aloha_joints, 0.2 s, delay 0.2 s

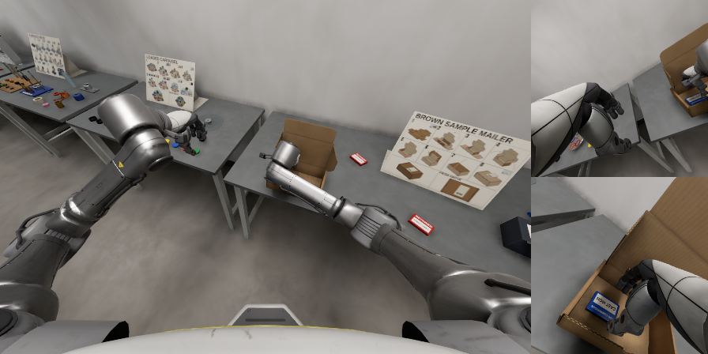R joints 39 17 -49 86 4 -88 78, 696 -93 90, 1 0 -100, 92 -39 1, 61, tips 12 12 134, 25 89 135, 7 89 135, -11 90 131. L joints 32 45 -25 137 31 -93 46, 590 213 337, 20 -5 -98, -96 21 -21, 48, tips 13 -19 134, 25 -83 135, 7 -83 135, -11 -84 131. Torso joints 828. Base. Head 0 50. Camera 134 1 722, 64 0 -77, 0 -100 0
[0.563, 0.788, -0.429, 2.390, 0.550, -1.618, 0.810, 0.47, 0.013, -0.019, 0.134, 0.025, -0.083, 0.135, 0.007, -0.083, 0.135, -0.011, -0.084, 0.131, 0.686, 0.297, -0.859, 1.494, 0.071, -1.543, 1.356, 0.59, 0.012, 0.012, 0.134, 0.025, 0.089, 0.135, 0.007, 0.089, 0.135, -0.011, 0.090, 0.131, 0.828, 0.000, 0.000, 0.000, 0.000, 0.872]

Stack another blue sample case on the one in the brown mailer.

[0.565, 0.787, -0.431, 2.390, 0.547, -1.620, 0.811, 0.47, 0.014, -0.018, 0.134, 0.025, -0.083, 0.135, 0.007, -0.083, 0.135, -0.011, -0.083, 0.131, 0.549, 0.454, -0.845, 1.957, 0.110, -1.688, 1.217, 0.59, 0.012, 0.013, 0.134, 0.025, 0.090, 0.135, 0.007, 0.090, 0.135, -0.011, 0.089, 0.132, 0.828, 0.000, 0.000, 0.000, 0.000, 0.871]
